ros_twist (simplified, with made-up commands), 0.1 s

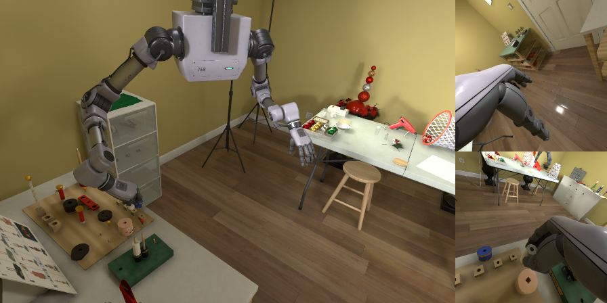R 257 -408 147, -25 8 -96, 28 96 1, 16, tips 15 30 124, 22 62 125, 5 62 125, -12 43 55, -28 40 51. L 306 344 240, 10 12 -99, -99 6 -9, 96, tips 15 12 123, 26 -105 124, 5 -106 125, -16 -106 122, -40 -102 103. Base. Camera 1152 -432 898, -77 37 -51, 39 92 7

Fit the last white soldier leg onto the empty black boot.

right_twist: {linear: {x: 0.261, y: 0.022, z: 0.085}, angular: {x: 0.01, y: 0.03, z: -0.42}}
right_gripper: {position: 0.002}
right_thumb: {thumb_x: 0.000, thumb_y: 0.000, thumb_z: 0.000}
right_index: {index_x: 0.000, index_y: 0.000, index_z: 0.000}
right_middle: {middle_x: 0.000, middle_y: 0.000, middle_z: 0.000}
right_ring: {ring_x: 0.000, ring_y: 0.000, ring_z: 0.000}
right_little: {little_x: 0.000, little_y: 0.000, little_z: 0.000}
left_twist: {linear: {x: 0.000, y: 0.000, z: 0.000}, angular: {x: 0.00, y: 0.00, z: 0.00}}
left_gripper: {position: 0.096}
left_thumb: {thumb_x: 0.000, thumb_y: 0.000, thumb_z: 0.000}
left_index: {index_x: 0.000, index_y: 0.000, index_z: 0.000}
left_middle: {middle_x: 0.000, middle_y: 0.000, middle_z: 0.000}
left_ring: {ring_x: 0.000, ring_y: 0.000, ring_z: 0.000}
left_little: {little_x: 0.000, little_y: 0.000, little_z: 0.000}
cmd_vel: {linear: {x: 0.000, y: 0.000}, angular: {z: 0.00}}
